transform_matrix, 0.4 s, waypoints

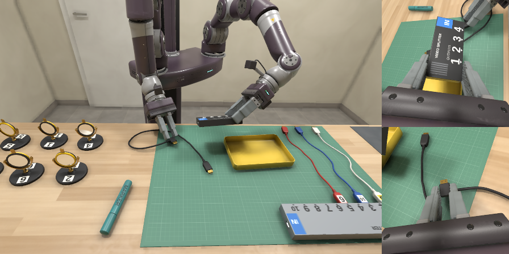R 347 -318 881, 74 -13 -66, -17 -98 1, 19. L 487 -179 970, -21 -77 -60, -74 53 -41, 60. Camera 784 -639 1305, -59 56 -58, 67 74 3
right matrix: 0.648 -0.173 0.742 0.347 -0.108 -0.985 -0.135 -0.318 0.754 0.007 -0.657 0.881; gripper: 0.019
left matrix: -0.634 -0.743 -0.212 0.487 -0.359 0.526 -0.771 -0.179 0.685 -0.413 -0.600 0.970; gripper: 0.060

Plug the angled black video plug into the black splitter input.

right matrix: 0.657 0.047 0.752 0.364 0.077 -0.997 -0.004 -0.323 0.750 0.061 -0.659 0.922; gripper: 0.000
left matrix: -0.624 -0.735 -0.264 0.487 -0.337 0.558 -0.758 -0.177 0.705 -0.384 -0.596 0.970; gripper: 0.050
